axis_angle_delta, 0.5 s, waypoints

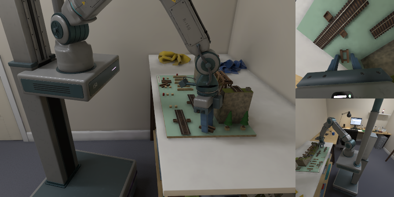R 612 -131 23, 14 -6 -99, 37 93 0, 37. Base. Camera 548 -745 440, -21 86 -47, 97 23 0

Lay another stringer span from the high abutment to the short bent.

position: 0.0 0.0 2.1; rotation: 0.78 0.27 -0.56 0.9; gripper: 1.9
base: 0.0 0.0 0.0
